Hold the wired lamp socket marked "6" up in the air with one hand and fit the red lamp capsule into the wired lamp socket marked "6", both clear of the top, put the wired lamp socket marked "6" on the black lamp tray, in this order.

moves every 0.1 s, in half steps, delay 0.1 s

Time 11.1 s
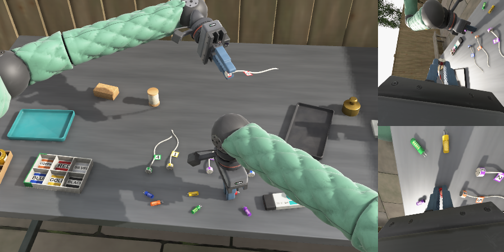C545 R514724412500600500473500596008e579644306 L517669463544533416485594529015e377659457

R501448508506500504500e502486496
R503436514514498507500e507484488 L500496496
R502434520525496512500
R502442526535494517500
R504440532541494519500
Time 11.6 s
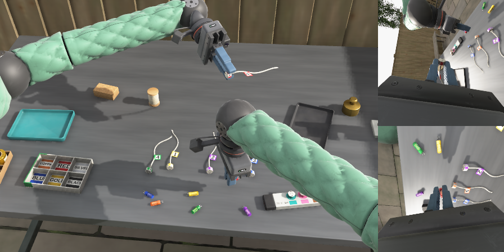C545 R514710417493599514472485595008e582641299 L517669463544533416485594529015e377659457

R501448534543494521500
R499450538543494519500e513538465
R499452542543494517500e508540473
R497452544543494517500e506546476
R497454542543494519500
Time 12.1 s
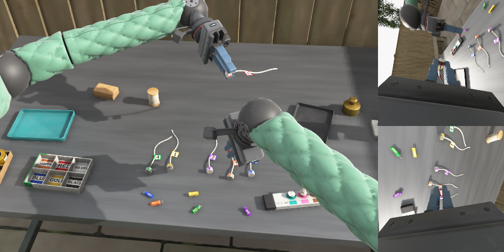C545 R514696428475584548473446580008e587649288 L517669463544533416485594529015e377659457

R495454544545494517500
R491456545545496517500
R489458545545496517500
R486458547545496515500e488564505
R483460545545498515500e483562513
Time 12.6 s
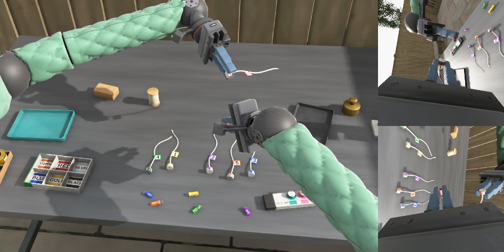C545 R512685441460553575481415550008e586663285 L517669463544533416485594529015e377659457

R481462543543498515500
R479468535537498513500
R480476527529500510500
R483482519523500508500
R487486511515500507500
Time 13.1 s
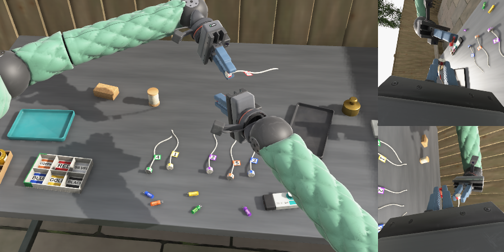C545 R507676451454521587491402519008e582677288 L517669463544533416485594529015e377659457

R492490503
R494496498502500500500
hold
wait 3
R494498496
hold
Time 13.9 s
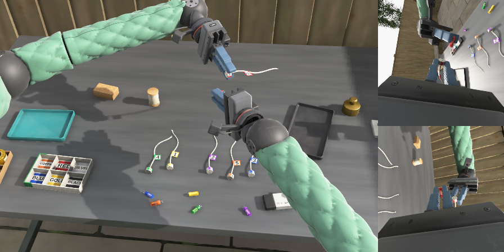C545 R506675453454516587493401514008e581679288 L517669463544533416485594529015e377659457

R494496496
hold
hold
hold
R496494498506500502500
R496492502510500505500
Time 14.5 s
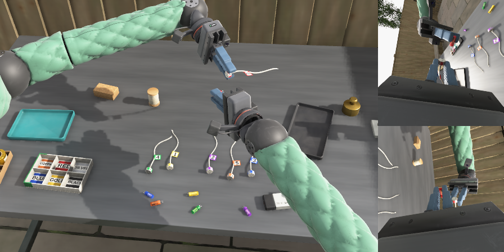C545 R506675453454515587493401514008e580680288 L517669463544533416485594529015e377659457

R492488503514498507500
R486482503519498509500e503476514
R484482505521498512500e516414523
R493484508519500511500e520384530
R502484506517502511500e512404531
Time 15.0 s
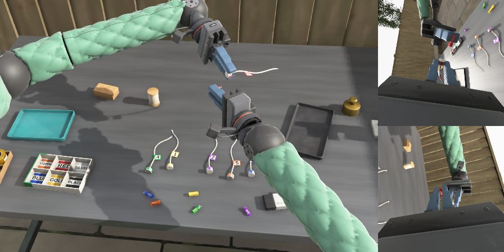C545 R504672455452497588502400498008e582672291 L517669463544533416485594529015e377659457

R503482508521502512500e500446532
R501480512527500514500e489486533
R501484510525498512500
R503490508521500510500
R506492504515500509500
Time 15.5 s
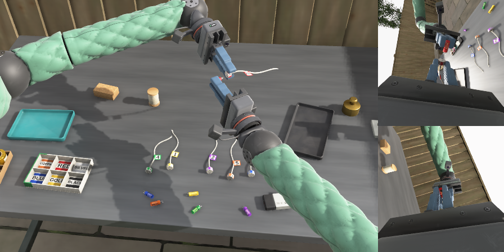C545 R506669459454474585513403477009e580668296 L517669463544533416485594529015e377659457

R504494500510500507500
hold
hold
R500496500
R504496500
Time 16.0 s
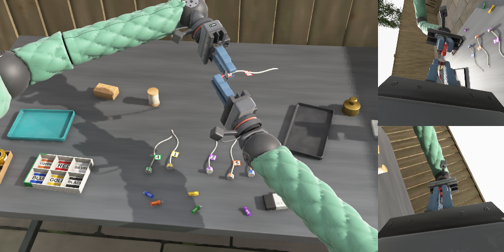C545 R507668460455467583516406471009e580669298 L517669463544533416485594529015e377659457

R504496500
R504496498
R502496498
hold
R500494498
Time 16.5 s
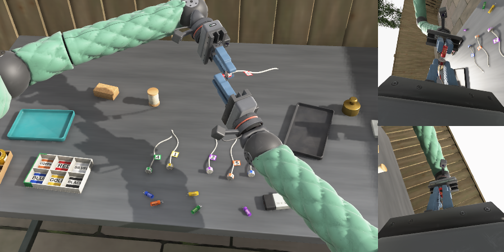C545 R508668460455467583516406472009e580669298 L517669463544533416485594529015e377659457

R502494498
R502496498
R502498496
R502498498
R502498500
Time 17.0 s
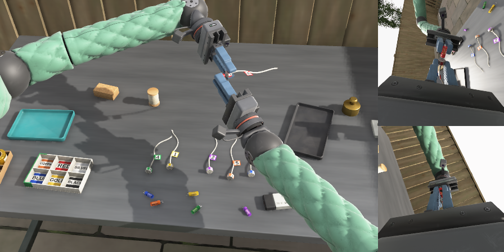C545 R508668460455467583516406472009e580668298 L518669463544533416485594529015e377659457

hold
R500496500
R502496498
hold
R504496498
R506496500
hold
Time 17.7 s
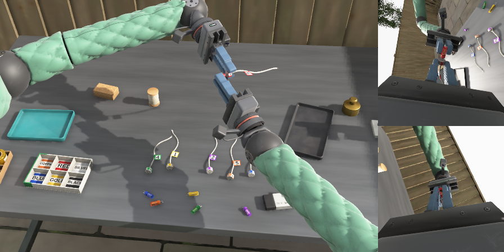C545 R508668461455467583516406472009e580668298 L518669463544533417485594529015e377659457

hold
hold
R506498498
R508498501
R510498503
R510496503
